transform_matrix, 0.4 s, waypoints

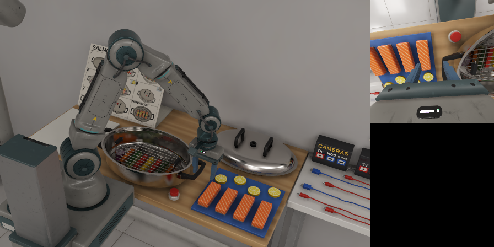R 295 -337 112, -1 1 -100, 10 100 1, 57. Base. Camera -764 -697 1067, 77 32 -56, 41 -91 4
matrix: -0.995 0.096 -0.005 0.295 0.096 0.995 0.008 -0.337 0.006 0.007 -1.000 0.112; gripper: 0.057
base: 0.000 0.000 0.000

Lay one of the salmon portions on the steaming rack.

matrix: -0.995 0.100 -0.004 0.290 0.100 0.995 0.005 -0.368 0.005 0.004 -1.000 0.076
base: 0.000 0.000 0.001
